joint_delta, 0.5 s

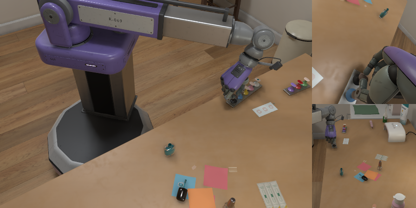R joints -90 87 195 160 105 -50, 116 638 31, -13 12 -98, 73 -66 -18, 0, tips 17 35 104, 19 59 104, 7 36 86, -8 31 78, -18 32 70. Torso joints 520. Camera 859 510 766, -65 -14 -74, -22 97 1

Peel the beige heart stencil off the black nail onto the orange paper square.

Rt500501499i500498499m500500500r500500498l500500500
